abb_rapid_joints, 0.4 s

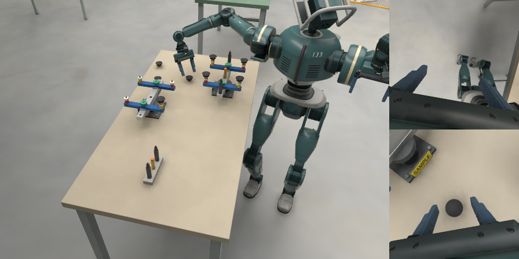R joints 83 128 -103 84 125 -83 65, 108 -611 66, 22 44 -87, 89 -45 0, 68. L joints 3 123 30 120 -45 97 -139, 289 300 344, 0 0 -100, 0 -100 0, 110. Torso joints 406. Base. Camera 1501 198 1065, -65 -36 -67, -49 87 1
T_ROB_R: MoveAbsJ [82.7,127.9,-103.2,83.9,125.0,-83.1,64.6], vmax, fine, tool0;
T_ROB_R: g_MoveTo 67.9;
T_ROB_L: MoveAbsJ [3.4,123.0,29.5,120.0,-44.8,97.4,-138.9], vmax, fine, tool0;
T_ROB_L: g_MoveTo 110.0;
Set_torso [405.6];
Set_base [0.0,0.0,0.0];

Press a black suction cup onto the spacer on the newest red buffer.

T_ROB_R: MoveAbsJ [83.1,128.0,-104.2,83.7,125.1,-82.6,64.1], vmax, fine, tool0;
